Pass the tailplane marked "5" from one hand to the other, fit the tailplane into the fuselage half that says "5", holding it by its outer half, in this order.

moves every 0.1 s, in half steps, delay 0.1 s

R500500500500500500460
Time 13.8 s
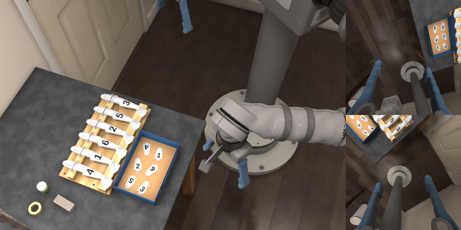C560 R489723465500600500438500578124e456681538 L523736343500600500437500578124e606685348

R499508488498498502460
R500518470496496502460
R501536440493490505460
R501554409491486507460
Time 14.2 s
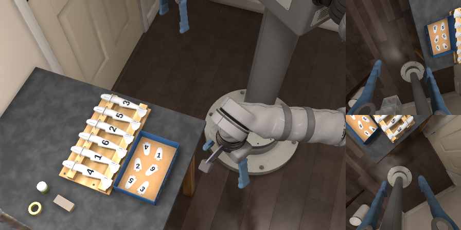C560 R489725463499600499437501577076e456682537 L523736343500600500437500578124e606685348

R501566389489482509460
R500574379487482511471e512548415
R500574375485480510500
R501576373485480510500e517540419
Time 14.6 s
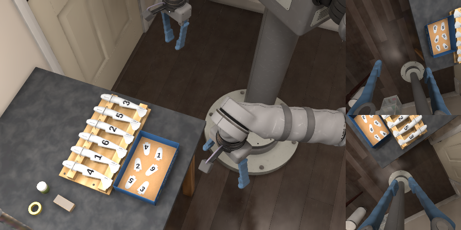C560 R489735446495600494430501571030e457686526 L523736343500600500437500578124e606685348

R501576371482480512500e521530422
R501576371482480512500e523518424
R501576373482480512500e527520425
R501576373483480510500e529524425
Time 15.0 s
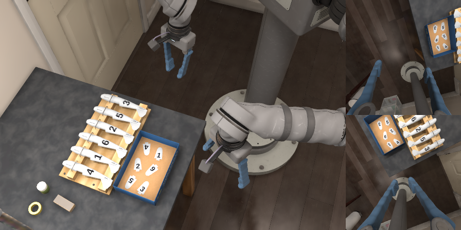C560 R490747426491598485422502563030e460691513 L523736343500600500437500578124e606685348

R501576373483480510500e533522425
R501576371483480510500e537528426
R501576373482480512500e541524424
R501578373482480512500e545528425
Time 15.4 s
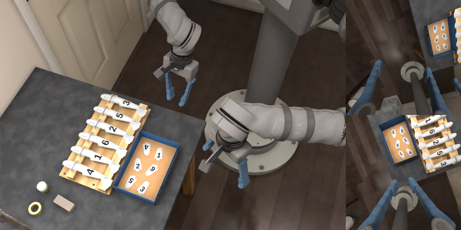C560 R490759406488596477416502554030e466694500 L523736343500600500437500578124e606685348

R498586381482480512500e546536431
R495594391483480510500e547540439
R490596410485482510500
R488592432487484509500
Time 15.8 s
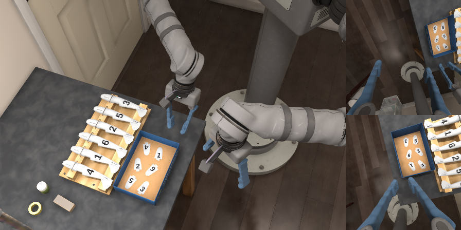C560 R489773388485594468410501544030e473699488 L523736343500600500437500578124e606685348

R487576452489488507500e525536479
R489560471e518522486
R492538481e511508489
hold
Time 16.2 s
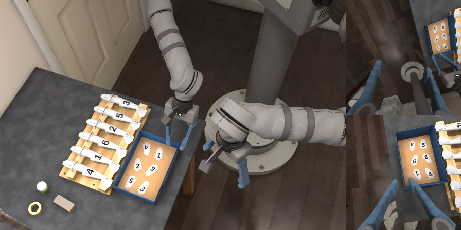C560 R488785380484591463408500539030e478705483 L523736343500600500437500578124e606685348

hold
hold
hold
R497518492498500502500 L496502502500502500460
R494536485 L491506505500506500460
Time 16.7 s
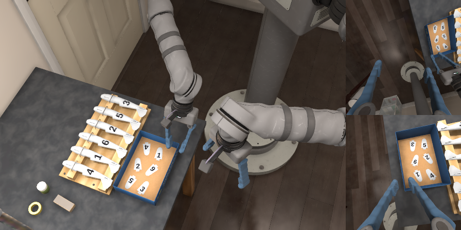C560 R487786379484591462408500538030e479706483 L523736343500600500437500578124e606685348

R492550479 L483512510500510500460
R491550477500500500470 L474520515502516500460
R492540483 L456532529502526500460
R493526487 L437544539502538500463
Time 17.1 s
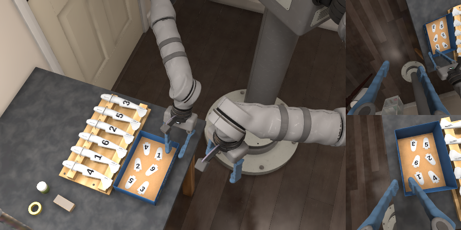C560 R486793376484591461408500538030e482710480 L521737344500600500441500580084e604686348

L424554548502546500500
R500506498 L417560553502550500500
R504502502 L415562553502550500500
R507502509 L415560553504550500500
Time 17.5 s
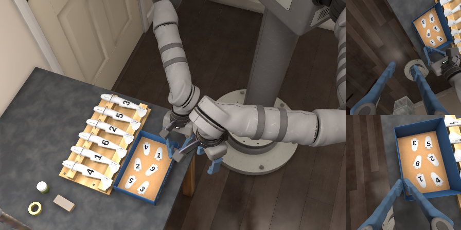C560 R486796375484591461408500538002e484712479 L511745350500600502460499592047e593691350

R518502520 L415560555504552502500
R530502534 L415562555504552502500
R545502550 L415562555502552502500
R553502561e468500536 L415562553502550502500
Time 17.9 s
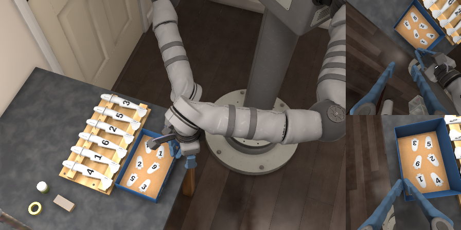C560 R488796377484591461408500538001e483712481 L497755359501600504487497599047e580698355

R561502567 L415562553502550502500
R561502567 L415560553502550502500
R557502561 L415562553502552500500
R546502552 L417562553502552500500
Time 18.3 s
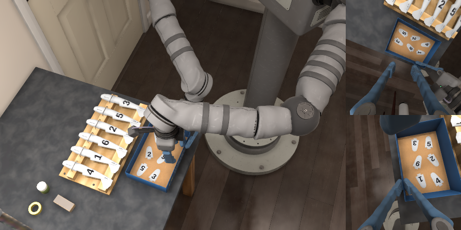C560 R497796387484591461408500538001e478711486 L484764367502600505515495599047e566705363

R534504538500500500500 L422570549502552502500
R521504525 L428574544502550502500
L448578532502544502500
L467574520502536502500
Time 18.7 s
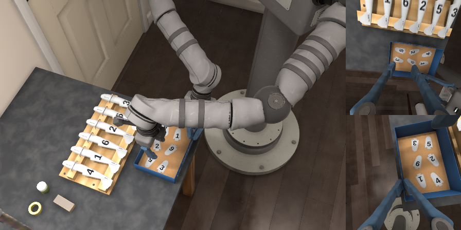C560 R503796394484591461408500538001e476710489 L471775375504600506542493591047e552710375

L485562508500522502500
R502502502 L494548501
L498530500
L500516498
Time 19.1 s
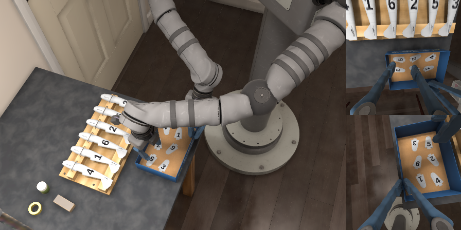C560 R503796395484591461408500538001e475710489 L467785377505600506555492583047e547715382

hold
hold
hold
L500514502
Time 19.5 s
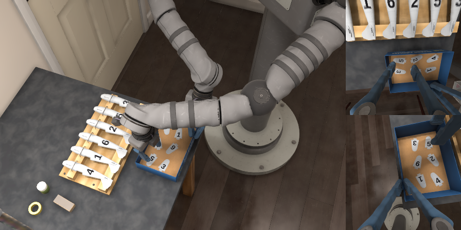C560 R503796395484591461408500538001e475710489 L467787377504600506556493583047e547715383

L502532504500502500500
L501556506
L502570504500502502500
L500566504
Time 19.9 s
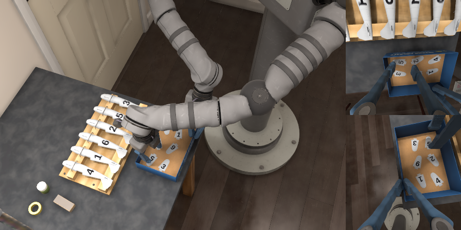C560 R503796395484591461408500538001e475710489 L467793378504600506556493582047e547717384

L500552502
L498534500
L500524500
hold
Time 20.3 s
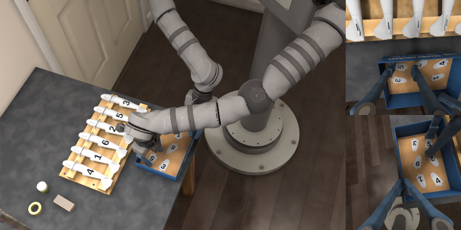C560 R503796395484591461408500538001e475710489 L467801378504600506557493582047e546721387

hold
hold
L505508505
L509506511
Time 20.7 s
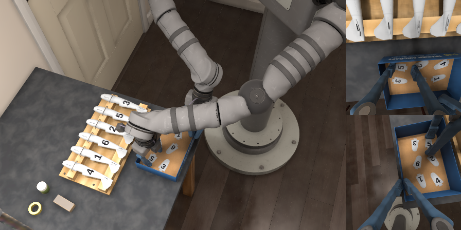C560 R503796395484591461408500538001e475710489 L467801378503600505557494582046e546721387

L511506513
L512506518
L513506514
L511504511
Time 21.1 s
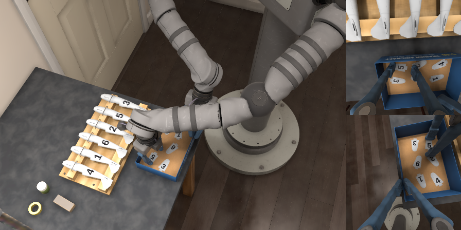C560 R503796395484591461408500538001e475710489 L468801380503600505557495582047e548722385

L507500507
L502494502
L495494493
L490494485502500496500
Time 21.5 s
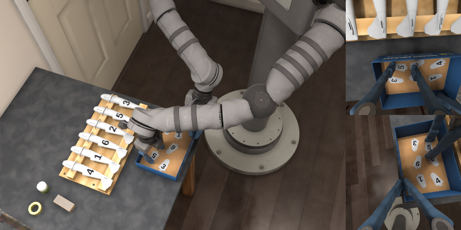C560 R504796395484591461408500538001e475710489 L469801380503600505557494582047e549723384

L491498487
L495500491500500498500
L498502496
hold
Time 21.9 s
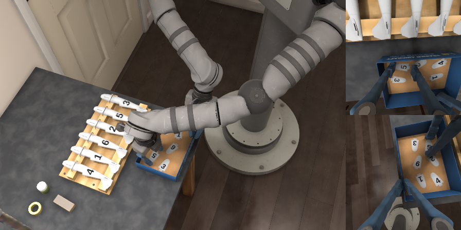C560 R504796395484591461408500538001e475710489 L468800379505600506556492582047e546721387

hold
hold
R500502500500500500534
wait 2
R498502498
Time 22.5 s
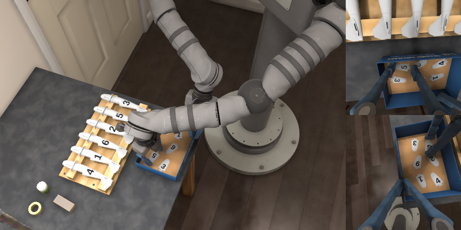C560 R504796395484591461408500538009e475710489 L468800378504600506557493582047e546721387

hold
hold
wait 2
L500502502
L500504502500500502500
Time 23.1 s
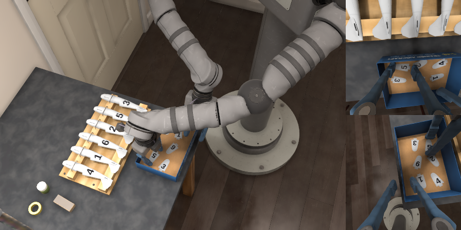C560 R503796395484591461408500538040e475710489 L468800378504600506556493582047e546721387

L500506502
L500508500
L500508500
L500510500
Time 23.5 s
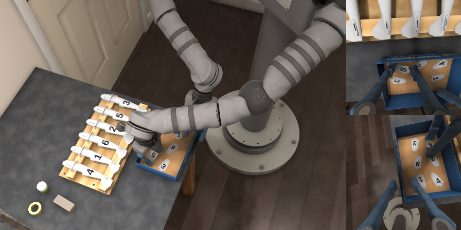C560 R503796395484591461408500538040e475710489 L467801379503600506557493582047e547722387

R500500500
hold
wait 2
R500500500
L502508502502500498479
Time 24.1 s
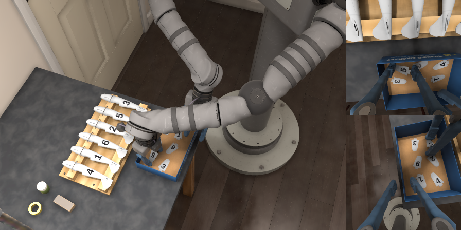C560 R503796395484591461408500538040e475710489 L467801378503600505556494582047e547722387

hold
hold
hold
hold
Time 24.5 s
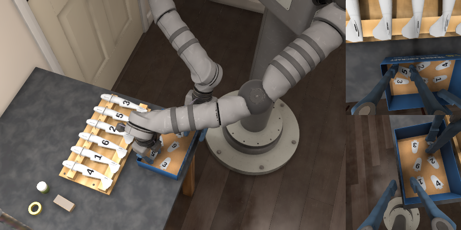C560 R503796395484591461408500538040e475710489 L467801378503600506556494582026e546722387

hold
L504506502500500500495
L504500502
L502490500500500500496
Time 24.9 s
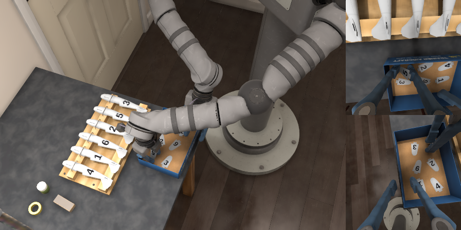C560 R503796395484591461408500538040e475710489 L467802379503600505556494582021e546722387

L500484500
L500482500500500500496
L500482500
L500484498500498500497
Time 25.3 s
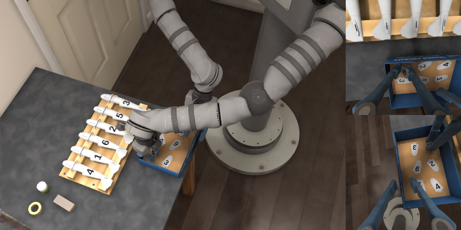C560 R503796395484591461408500538040e475710489 L467800379503600505557494582013e547721386

L500484498
L500486500
L500486500
L500488500500500498490
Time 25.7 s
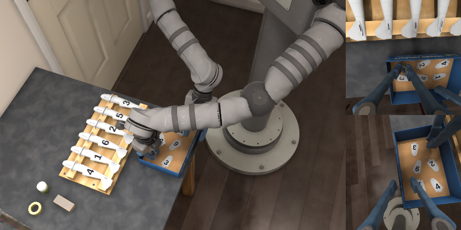C560 R503796395484591461408500538040e475710489 L468797379503600505556494583010e548721385

L500490500
L500494502
hold
L500498500
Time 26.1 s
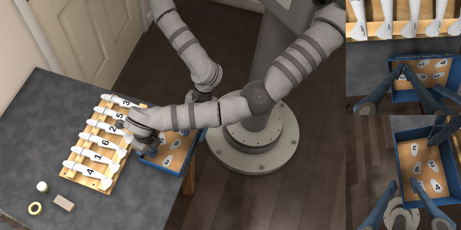C560 R503796395484591461408500538040e475710489 L467796379504600505556493583001e547720385

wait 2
R506500499500500500460 L500494500
R511500495 L500488500
L500474500
L500458500
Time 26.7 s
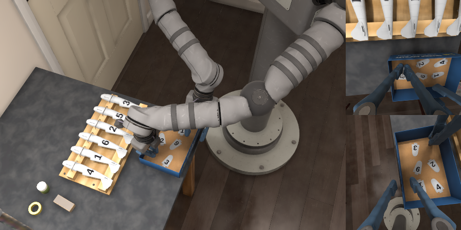C560 R504796394484591461408500538031e476710489 L468794379504600505556493583001e547720385

L500432500
L500410500
R496498496 L500402496
R491498489 L501406492
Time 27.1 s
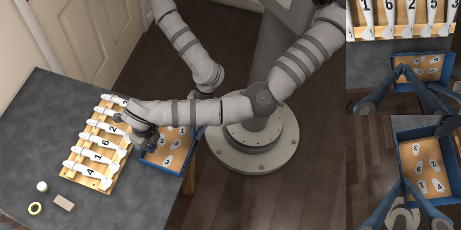C560 R505796394484591461408500538001e476710488 L467784379503600505556494583001e548716382

R479498475 L501414490
R466500462 L501422490502500500500
R452500446 L501430492508496499500
R443500435e523510475 L501434494516490500500
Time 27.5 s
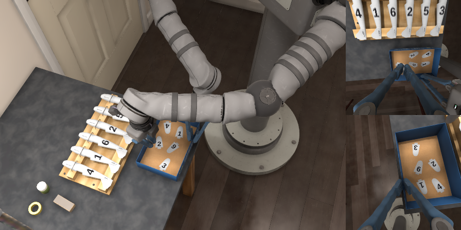C560 R501796390484591461408500538001e477710487 L468770377503600506556494583001e549710379

R436498428 L502440496524482499500
R436500428 L502444500528478499500
R441500435 L504452504530476500500
R452500446 L503456506532474500500
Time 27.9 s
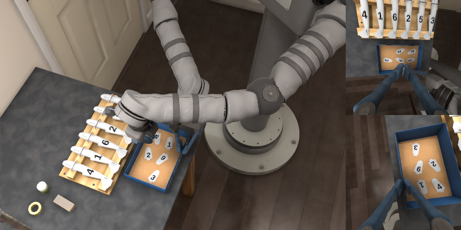C560 R492796379484591462408500538001e482711482 L468761377503598518548483586001e548705377

R464500462 L505464509532474500500
R477500473498500502518 L505470509534474500500
L505476511534474500500
R495496493 L503482510534474500500
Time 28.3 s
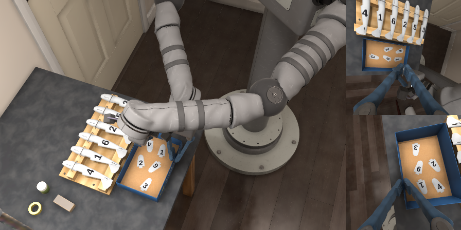C560 R486796373484591461408500538001e486712477 L469755378499594535536468588001e550703375

R500488502 L503484510534474500500
R503476508 L503486508532474500500
R508456519 L503486510532474502500
R511436529500500498500 L503486512532474502500
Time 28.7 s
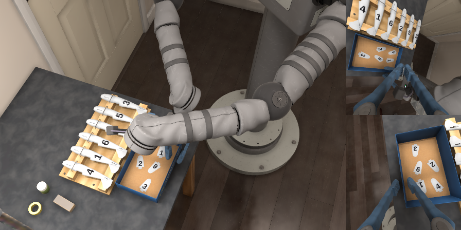C560 R486794373483590461408500538024e486711477 L469752380492586551523452585001e552704373

R509422541495502489500 L505486513534474500500
R504418549490506479500e433472571 L505486513534474500500
R495424562486510468500 L507486513534474500500
R486432571482512462500 L506488515534474500500
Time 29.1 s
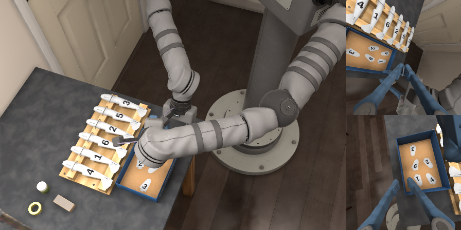C560 R487782379488590458408506540024e478705484 L470750382484576564512438577001e557708370

R475440578479514457500 L506488515534474500500e551532474
R470446581479514455492 L506488517534474500500e553536476
R466448583477516453500 L506488517534474500500
R466448583477516453500 L508488519534474500500
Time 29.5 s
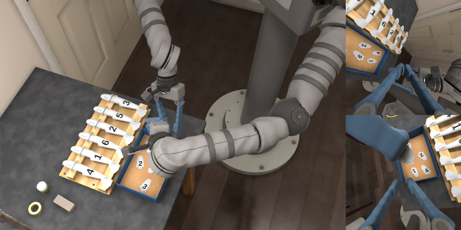C560 R484773391504586449416530544024e466707503 L471748384474563573502425566001e565713366

R466448585477516453500 L508490519534474500500
R466448585477514455500 L510492519534474502500
R466448581477514455500 L510492521534474502500
R467450577477514455500 L511494523534474502500
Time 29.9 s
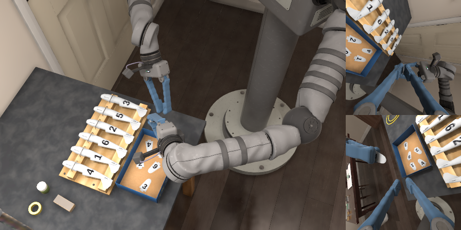C560 R479765404519576438430555546016e461712525 L472747387463549579493414551001e574720363

R469454573477514455500 L511494523534474500500
R470456569477514455500 L513494526534474500500
R472458563477516455500 L513496528534474500500
R473458555475516455500 L515496528534474500500
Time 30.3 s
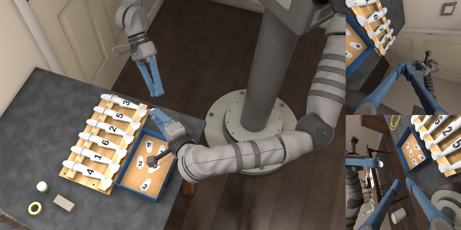C560 R474757416531562427450575543016e461718544 L474746391451535580487407533001e584728363

R479456546475516455500 L515496530534474502500
R484454532475514455500 L517496530534474502500
R493458509477514455500 L516496532534474502500
R501464488477514455500 L518496532534474500500
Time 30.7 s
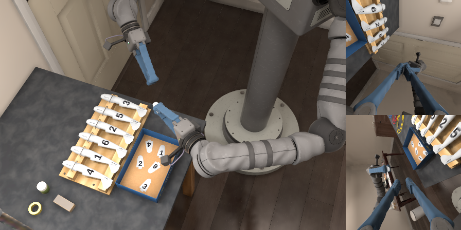C560 R471750423537543418474590536016e465724557 L476745396440521577484402514001e595736364

R509470473477516455500 L517498530534474500500
R512476469477516455500 L515498528532474502500
R509482471479514459500 L513498524528478501500
R507486475482512466500 L510496519524480501500
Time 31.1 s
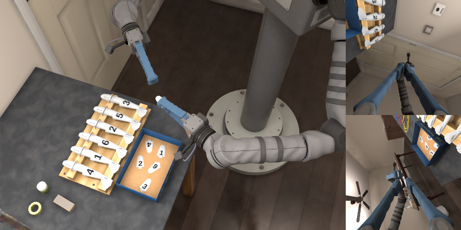C560 R472745419538524411499597526016e469732558 L478745401429507570484401494001e606743367

R507490479487508476500 L508498515518486500500
R506492485490506483500 L505500511512490499500
R503496490 L503500506508494501500
hold
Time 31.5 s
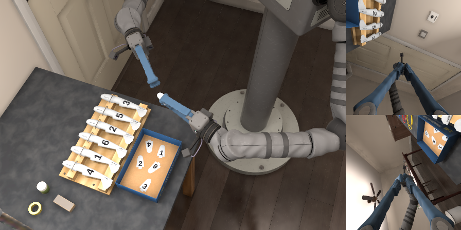C560 R473744416536512408513597518016e474739556 L480745403424501565485403483001e612748370

hold
hold
hold
R508500485500502500500
R516500470502504500500
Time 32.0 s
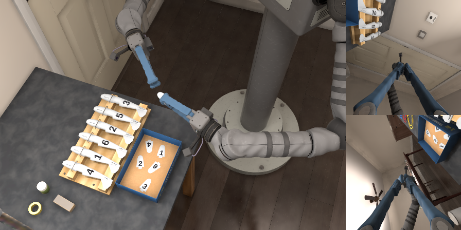C560 R473744416536511407515597517016e474741555 L480744403423499564486403482001e613749371

R524502452502506502500
R525504444502506502500
R520504450
R514504463
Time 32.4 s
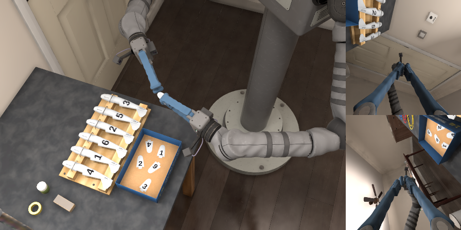C560 R476744410534512407514597518016e474741551 L480744403423499564486403482001e613749371

hold
R503502490
hold
hold
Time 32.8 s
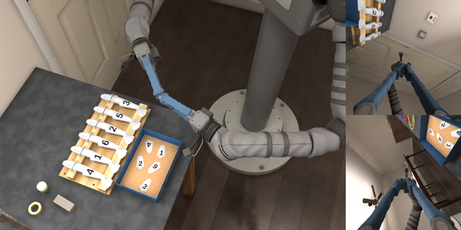C560 R478744405533512406514597518016e474741548 L480744403423499564486403482001e613749371

hold
R500500500500500500484
hold
hold
hold
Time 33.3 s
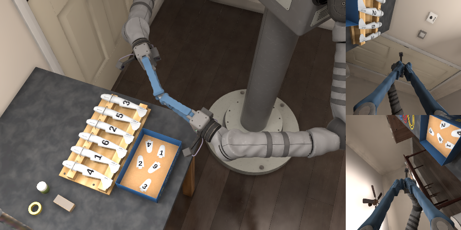C560 R478744405533512406514597518012e474741547 L480744403423499564486403482001e613749371

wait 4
L500502500500500500516
hold
hold
hold
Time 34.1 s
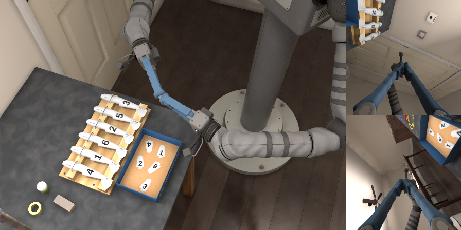C560 R478745405533513406514597518000e474741547 L480744403423499564486403482001e613749371

hold
hold
L507498495
L520498484
L536500470e530500500
